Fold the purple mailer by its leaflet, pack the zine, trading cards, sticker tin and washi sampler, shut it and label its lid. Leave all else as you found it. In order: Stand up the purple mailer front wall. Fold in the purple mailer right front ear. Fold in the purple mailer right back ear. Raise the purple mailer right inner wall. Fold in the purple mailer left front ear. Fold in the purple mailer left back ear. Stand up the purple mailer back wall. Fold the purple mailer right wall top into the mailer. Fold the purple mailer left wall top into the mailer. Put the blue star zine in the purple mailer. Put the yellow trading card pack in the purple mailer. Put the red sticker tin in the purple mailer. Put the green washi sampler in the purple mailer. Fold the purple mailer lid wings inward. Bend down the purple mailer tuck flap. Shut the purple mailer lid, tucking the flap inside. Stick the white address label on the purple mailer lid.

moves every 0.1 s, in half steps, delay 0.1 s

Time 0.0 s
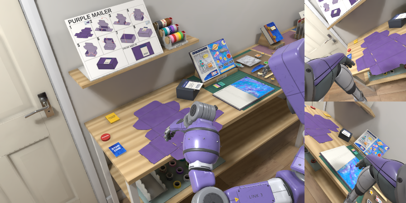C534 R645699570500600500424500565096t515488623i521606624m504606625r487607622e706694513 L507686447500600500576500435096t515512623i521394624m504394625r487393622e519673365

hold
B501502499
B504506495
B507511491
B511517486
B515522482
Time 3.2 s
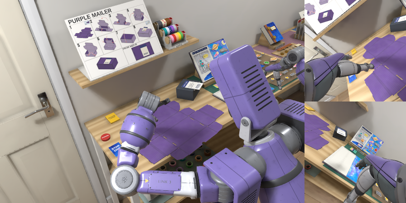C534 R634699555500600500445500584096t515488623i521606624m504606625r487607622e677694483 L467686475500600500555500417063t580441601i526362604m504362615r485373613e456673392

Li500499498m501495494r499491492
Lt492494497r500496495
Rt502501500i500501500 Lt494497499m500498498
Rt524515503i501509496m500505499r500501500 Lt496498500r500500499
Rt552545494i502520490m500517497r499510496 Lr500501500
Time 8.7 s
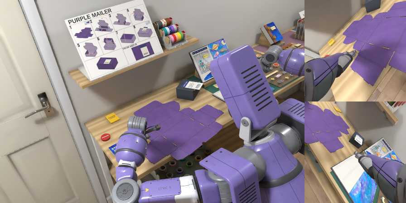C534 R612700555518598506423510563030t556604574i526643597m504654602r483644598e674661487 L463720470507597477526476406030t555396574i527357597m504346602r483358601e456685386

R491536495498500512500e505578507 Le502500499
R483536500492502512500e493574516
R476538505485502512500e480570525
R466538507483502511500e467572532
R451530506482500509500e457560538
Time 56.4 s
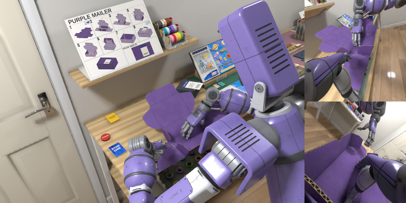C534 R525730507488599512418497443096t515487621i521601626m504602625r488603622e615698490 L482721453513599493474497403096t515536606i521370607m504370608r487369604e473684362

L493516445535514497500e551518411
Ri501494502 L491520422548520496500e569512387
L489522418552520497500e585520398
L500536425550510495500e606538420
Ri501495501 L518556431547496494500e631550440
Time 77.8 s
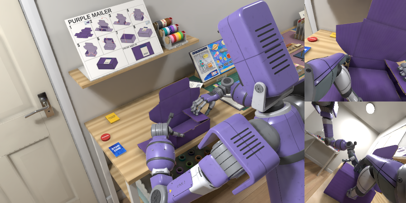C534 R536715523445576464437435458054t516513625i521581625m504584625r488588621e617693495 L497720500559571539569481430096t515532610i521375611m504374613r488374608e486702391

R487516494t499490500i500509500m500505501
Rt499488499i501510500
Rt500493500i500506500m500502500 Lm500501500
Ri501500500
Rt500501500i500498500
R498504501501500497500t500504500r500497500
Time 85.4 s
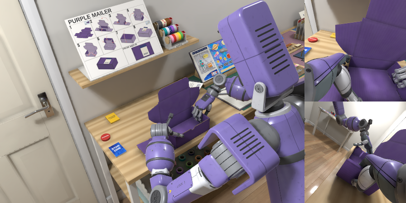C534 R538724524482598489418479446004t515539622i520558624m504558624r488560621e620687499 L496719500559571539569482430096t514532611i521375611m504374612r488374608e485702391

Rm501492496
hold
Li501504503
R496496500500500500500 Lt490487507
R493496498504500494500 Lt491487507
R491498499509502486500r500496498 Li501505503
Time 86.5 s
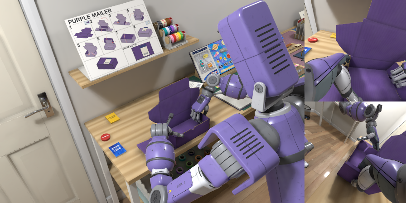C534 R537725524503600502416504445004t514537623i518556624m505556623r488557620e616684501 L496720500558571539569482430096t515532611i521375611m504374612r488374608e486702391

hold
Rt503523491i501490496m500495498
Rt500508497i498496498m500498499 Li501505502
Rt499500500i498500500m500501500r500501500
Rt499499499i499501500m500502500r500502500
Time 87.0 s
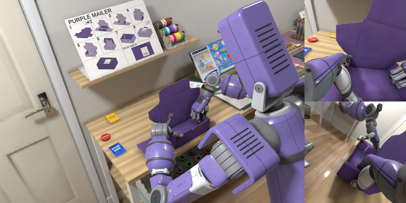C534 R537725524503600502416504445005t515536623i520556624m505556623r487557620e616684501 L496719500559571539569482430096t515532611i521376611m504374612r488374608e486702391

Rt499499499i499502500m500502500r500503500
Rt500500499i499503500m500503500r500503500
Rt500496500i499507501m500506501r500506500
Rt500488500i500513501m500513501r500511501 Lt491488506i501503502
Rt501482501i501515501m500515502r500512501
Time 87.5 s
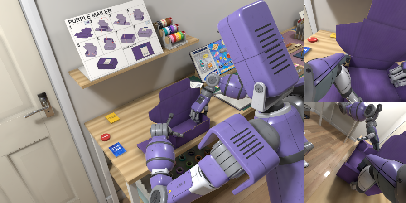C534 R537725524503600502416504445017t514530623i518562625m505562623r487562620e616684501 L496720500559571539569482429096t515532611i521376611m504374612r488374608e486702391

Rt501488501i502511501r500512501
Rt500495501i502506501
Rt500501500i501503500m500502500 Li500503502
Rt500501500
hold
R501498502499500498500
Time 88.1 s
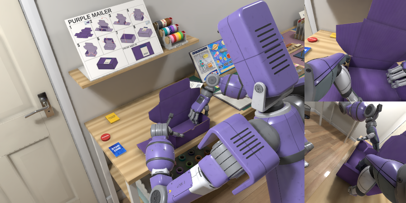C534 R537725524503600502416504445044t515517624i521576625m504576625r487576621e616684501 L497720500559571539569482429096t515532611i521375611m504374612r488374608e486702391

R505476507494500496500
R508450510491500493500 Lm499501501
R506424509498500490500 Lt491489506
R502414506507500484500
R513438510512500480500
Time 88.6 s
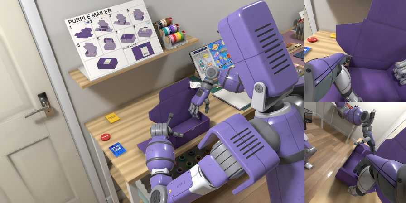C534 R539712525509600500417508445044t515517624i521576625m504576625r487576621e614679504 L496720500559571539569482429096t515532611i521375611m503375613r488374608e485702391

R524478516513500478500
R521506515
R509520507 Lm501500500
R501528502
R498526501
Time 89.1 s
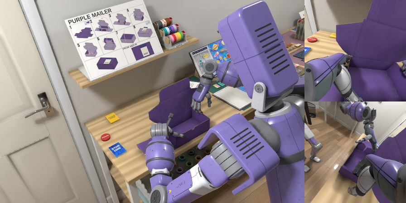C534 R542709528520598507418520446044t515517624i521576625m504575624r487576621e613674506 L496720500559571539568482429096t515532611i521375611m504375613r488374608e486702391

R500530500501500497500m499502501 Li501503503
R503534501i501502501m499504502 Lt490489505
R505532502m499506503
Ri501505501m499508503 Li501505503m500501500
R506518504i501507502m499510504 Lt489490504i501506503
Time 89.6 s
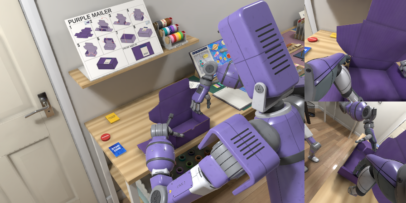C534 R542710527518598508418519446039t515517624i521572624m504571623r487576621e613675506 L497720500559571539569482429096t516531612i521374611m504374613r488374608e486702391

R505506502m499511504
R505506502i501508502m499511505
R503508501i500501500m500511504e503494503 Li502505502
Ri500498499m500511503 Lt489490504m500499500
Rm500511503
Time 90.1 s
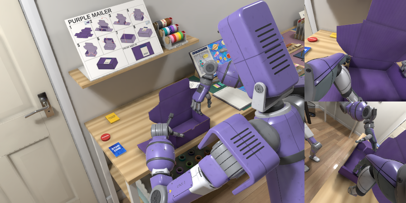C534 R542710528519598508418521447044t515517624i521579626m504574625r487576621e613674506 L497720500559571539569482430096t515531611i521375611m504375613r488374608e486702391

Ri500498499m500512503 Li502505503
Lm500501500
Rm500512503 Lt490494502i502502500m500498497r500497498
Rm500513503 L494510500498502501500t490497500i502499498m500496496r500495496
L487504501491502495500t491498499i502498497
L483498500490502491500t492499499
Rm500513503 L478492500489504489500t496499499i500498498m500499499
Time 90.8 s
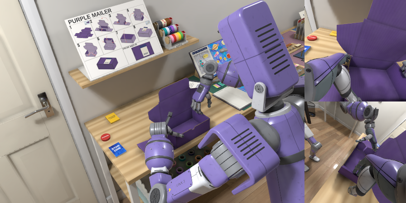C534 R543709528519598508418521447044t515517624i521576625m504575625r487576621e613674507 L496720500561571535568476430096t510532610i523374609m504371609r488370605e485701393

L472490494490506487500t499501499i499497499
R500508500m500514503 L466484485494508485500t505504497i498498499
R498494494503500501500 L472478455496516500500t508505498
R490480487508500503500 L482474427498526516500t507504498i499500500
R460480469m500501500 L492478424498534529500
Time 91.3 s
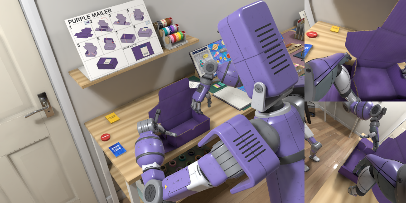C534 R542709528519598509418521447048t515517624i521576625m504583627r487576621e614673507 L490716495569567526560465428096t511534607i521371607m504370608r488369604e480696393

R427494451503500501500m500491498 L497482437500538532500
R420532450m500489498 L498484445501540534500
R435566461 L496488446502540533500
R465592475 L489502440511542528500
R487596490 L480520437521546520500
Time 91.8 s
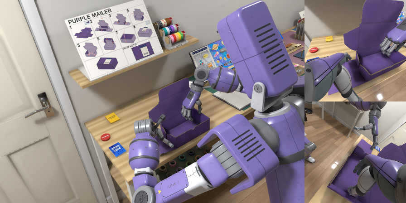C534 R527713518518598511418522447045t515517624i521576625m504577626r487576621e604677504 L488712477552585506541481411096t514536606i521370607m504370608r488369604e473689381

R499576498 L473528436526548516500
R501548502 L468532435528550517500
R501518502 L469530437528548517500
L471532436528548517500
R505512502i499502501 L471532436526550516500
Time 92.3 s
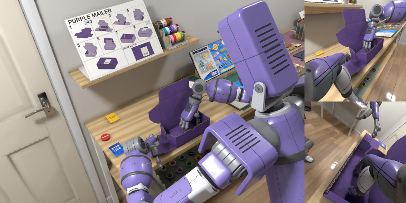C534 R525728516517598511418520447043t515517624i521574624m504575625r487576621e603683500 L481718460539592506501506400096t515536606i521370607m504370608r488369604e473684361

Ri499503501 L470532434526550516500
Ri499503502m500503501 L470530434528550517500
Ri500504502 L471536438527546515500
R503512503m500503500 L475566452522530506500
Ri500505501m500503500 L480590471516510498500
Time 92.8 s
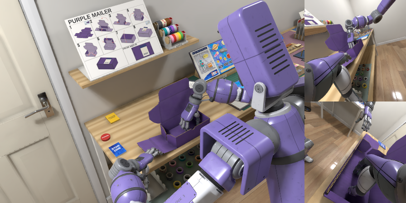C534 R525728516516598511417520447043t515517624i521574625m504576625r487576621e603683500 L473726443530594515457527414096t515536606i521370607m504370608r488369604e477684351

Ri500506501 L481574497
L479538519502500499500
Ri500507500 L477510535
Ri500508500 L475502540
Rm500500501 L477500539504498505500
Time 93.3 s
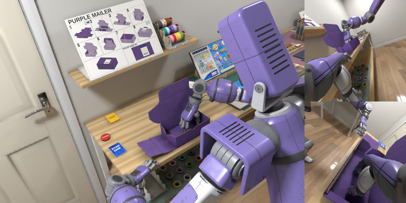C534 R525728516516598511417520447044t515517624i521574625m504578625r487576621e603683500 L468740444532592521454535418096t515536606i521371607m504370608r488369604e480692358

Ri499508501 L482498531507496508500
Ri499509501 L489498517
Rm500500501 L495498509503498501500
Ri500509501m500499501
hold
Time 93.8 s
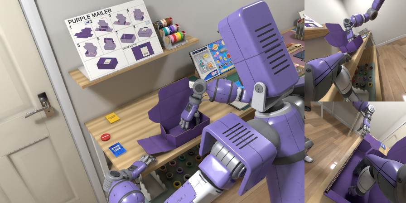C534 R525728516516598511417520447044t515517624i521574625m504577625r487576621e603683500 L464740450529593525454536419096t515536606i521371607m504370608r488369604e479693363

Ri500510501 L499496503501498502500t501497502i500503502m500502502r500503503
L499464520506496510500t501492507i500508507m500508507r500509507e492486486
L498428537514496518500t500488509i500511509m500512509r500513510
Ri501511501 L506410543511502513500t500490508i500511509m500512509r500513509
L516410541506508504500t500493505i500512508m500511508r500512508
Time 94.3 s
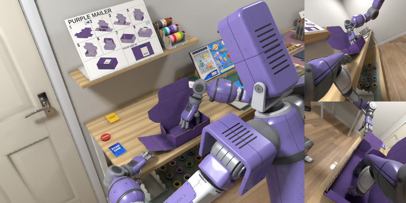C534 R525728516516598511417520447044t515517624i521575625m504577625r487576621e603683500 L463732454522593530453537420096t515529612i521378613m504377615r488377611e478691361

Ri501511501m500499500 L529418547506506498500t500495503i500512508m500511507r500511507
L541426555510502494500t500496502i500512506m500511505r500511505
Ri501512501m500499500 L543436567512516491500t500496502i500513504m500512503r500512503
L544442579511536489500t500494503i500514502m500510501r500511501
L547458587511542489500t500492504i500509500m500511500r500512500
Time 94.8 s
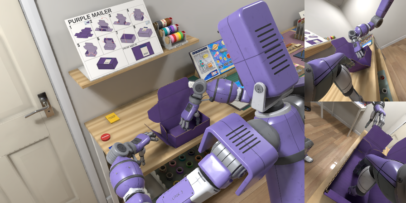C534 R525727516516598511417520447044t515517624i521575625m504576625r487576621e603683501 L471711467525590535448543426096t515519619i521399626m504397625r488396622e475689369

Rm500501500 L552474589511540489500t500492504i500506499m500512500r500511500
L553492580509534490500t500490503i500506499m500505500r500505500
L549508571509528490500t500490502i500503500m500504500r500505500
L541520555508520488500t500491501i500502500
Ri500512500 L533528541508512488500t500490500
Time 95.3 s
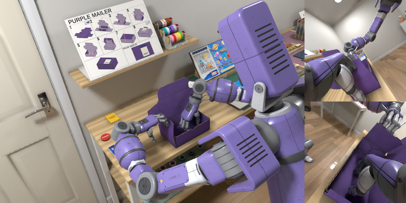C534 R525727516516598511417520447044t515517624i521576625m504577626r487576621e603683501 L485705489545583532432555452079t515506624i521412626m504411625r488410622e477690401

L529534530508506486500t500497501i500501500
L528538523509502486500t500486501i500509500m500505500
Ri501512501 L523536519t501473499i500516499m500509499
L516532513t502464495i500520497m500510498
Ri501512501 L511528511t502475494i499513498m500506499
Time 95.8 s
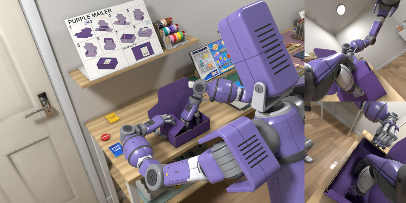C534 R525728516517598511417520447044t515517624i521576625m504577625r487576621e603683501 L494713496557575534436566461053t515487626i521420626m505417625r488412622e483693410

Rm500499500 L513528510t499518499i500486500m499492501
Ri501514501 L515520511t499526500i500480501
Ri500514501 L511514506t499529500i500480500
Lt500512499i500491499
Rm500501500 Lt500499500i500502500
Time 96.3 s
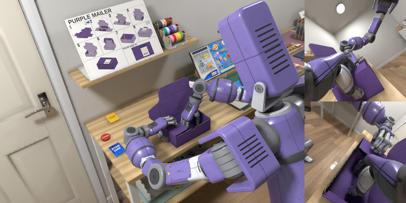C534 R526727516516598511417520447044t515517624i521577625m504576625r487576621e603683501 L496717498556575534436566460071t515497624i521409625m504413625r488412622e485694411

Lt500494501i500506500m501500500
hold
L499502503498500501500t500496500i500503500m501500500r500503500
Ri500512501 L501506504495500509500t500494500i500506500r500505500
L504508505489500517500i500502500r500505500e488488496
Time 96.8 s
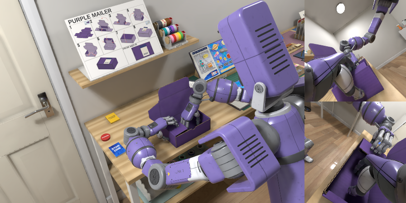C534 R526727516516598511417520447045t515517624i521577625m504577625r487576621e603683501 L496717498556576534436565460068t515494624i521412625m504411625r488413622e485694411

Ri500512501 L501510504485500523500t500494500r500505500
L501512502484500526500t500495500r500505500
Ri500511500 L501514504480500531500t500495500r499500500
L501516504476500537500t500496500r500499500
L501516504477500539500t500496500r500498500
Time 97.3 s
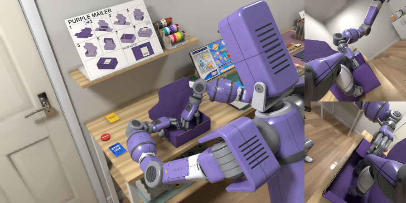C534 R525727516516598511417520447044t515517624i521576626m504577625r487576621e603683500 L496720498539589523424545453059t515486624i521414625m504412625r488419622e482691411

L501518502478500537500t500497500
L501516502479500534500t500497500
L498514501480500531500t500497500
L496510500485500523500
L493508498491500514500t500498500
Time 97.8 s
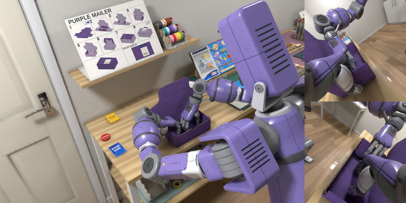C534 R525727516516598511417520447045t515517624i521577625m504577625r487576621e603683500 L496724498507600505415509448054t515481624i521413625m504412625r488416621e480686414

L492504497499500503500t500498500
L492498497505500491500
L490496495509500484500t500498500
L488496496510500481500r500501500
L490498495512500480500t499498500r500501500
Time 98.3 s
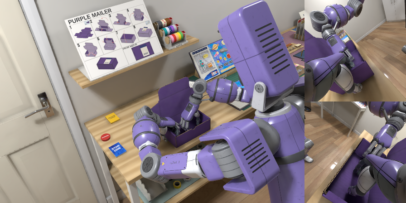C534 R525727516516598511417520447045t515517624i521577625m504577625r487576621e603683500 L494724497507600504415509448052t516479624i521413625m504412625r488415622e480686414

L492498497512500482500r500501500
Ri501510501 L496498500508500488500i500504500m500502500r500501500
Lt501497499i500506500
Lt501496499m500503500
L498502501i500506500
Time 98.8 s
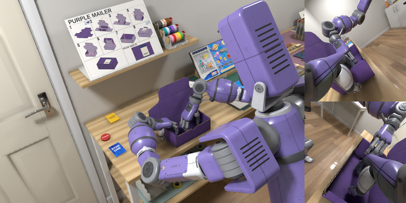C534 R525727516516598511417520447045t515517624i521577625m504577625r487576621e603683500 L493723496519597512417523449048t515476624i521414625m504413625r487415622e480688411

Ri500510500 Lt500498500
Lt500498500m500502500r500501500
Li500505500
Ri500510501 Li500505500m500502500r500501500
Lt500499500i500505500
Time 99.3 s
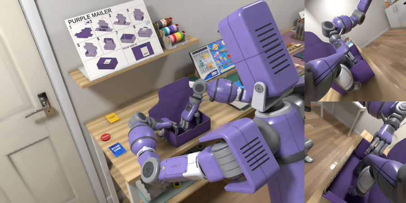C534 R525728516516598511417520447045t515517624i521577625m504577625r487576621e603683500 L493723497519597512417523449042t516472623i521416625m504415625r488416622e480688411

Lt500498500i500506500m500502500r500501500
Lt500497500i500506500m500503500r500501500
Lt500496499i500507500r500501500
Lt500495499i500508500m500503500r500502500
Lt500495499i500508500m500504500
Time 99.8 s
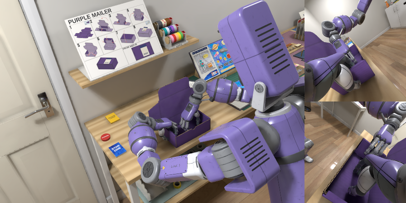C534 R525727516516598511417520447045t515517624i521577625m504577625r487576621e603683500 L493723497519597512417523449037t516469623i521418625m505417625r488417622e480688411

Ri500509501 Lt500495498i499508499m500504499r500502500
Lt500494498i499509499m500504499r500502500
Lt500494499i500509499m500504500r500502500
Lt501494499i500509499m500503500r500502500
Lt501493498i500509498m500504499r500503500
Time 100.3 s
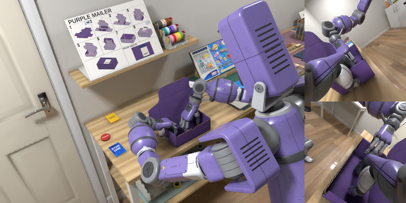C534 R525727516516598511417520447044t515517624i521576625m504577625r487576621e603683500 L493723496519597512417523449024t516462621i521424625m505422625r488420622e480688411

Lt501491497i500510498m500504499
Lt501491497r500503500
Lt501490497i500509499m500503500r500503499
L503502503496500506500t501489496i499510499r500503499
Ri500510501 L513504510488500518500t501487495i499511498m500504499r500503500
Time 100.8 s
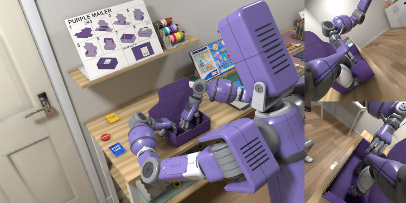C534 R525727516516598511417520447044t515517624i521576625m504577625r487576621e603683500 L493723496519597512417523449018t516460621i521427625m505426624r488424621e480688411

L520508512481500529500t501489496i499510498
L518514512480500531500t500493498i500505499m499500500
L514518509482500526500t500495498i500500501m499497501r500501500
L509516507491502514500t500496499i500498501
L506510504t500497499i500498500m500498501
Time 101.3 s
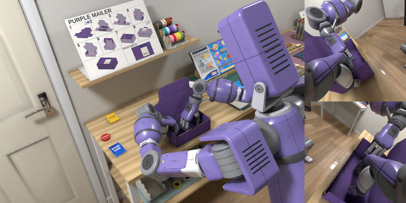C534 R525727516517598511417520447044t515517624i521576625m504577625r487576621e603683500 L494724497498600499415498447022t515466623i521430625m504428624r488427621e480684416

Ri500511501 Lt500497500i500499500
hold
Lt501492498
Lt501493498
L500506500t502482494i500505499m500503499r500502500
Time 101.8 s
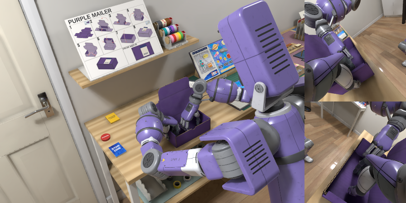C534 R525727516516598511417520447044t515517624i521576626m504577625r487576621e603683500 L495725498496600498415495448028t515469624i521427625m504426625r488427621e480684417

L497504499501500497500t504471487i500512497m500506498r500503500
Ri501511501 L497502499502500495500t505463482i500517496m500509498r500505499
L497500499503500492500t505466483r500505499
L498498501505500490500i499517496r500505499
L498498501508500486500r500505499
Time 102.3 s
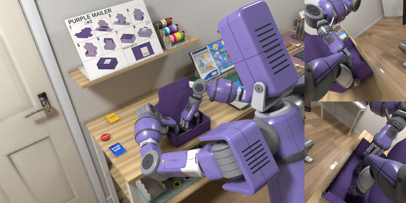C534 R525727516516598511417520447044t515517624i521576626m504577625r487576621e603683500 L494725497499600499415498448018t515462623i521429625m504429624r488429621e480684416

Ri500512500 L500496500511500483500r500505499
L500492500511500483500t505471484i500515496m501506498r500505499
Ri500514500 L498490501512500482500t505473485m501506498r500505499
Ri500515501 L496488501514500480500i500514496
L498490501511500483500t504475486i499515495m500506499r501505499e496504489
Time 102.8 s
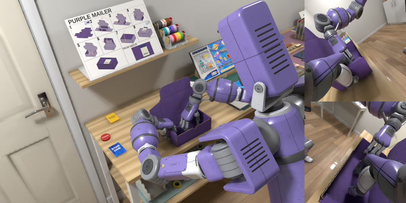C534 R525727516517598511417520447043t515517624i521574625m504576625r487576621e603682500 L493725496512599507416514448004t516453620i521435625m504434623r487434621e480687413

Ri500515501 L499490503507500491500t504475486i499516495m500507498
Lr501506499
Ri499516501 Lt504474485r500506498
Li500516494r500507498
Ri499517501
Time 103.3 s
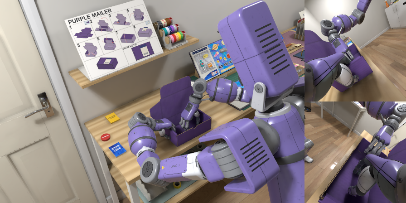C534 R525727516516598511417520447043t515517624i521574625m504576625r487576621e603683501 L493724496519597512417522449003t516453621i521435625m504434624r488434621e479687411

hold
Rm500501501 L504494505499500503500
Ri500518501 L513494510495500509500
L516496513488500520500
L518502512481500533500
Ri500520500 L514504509480500531500t505472483m500505498
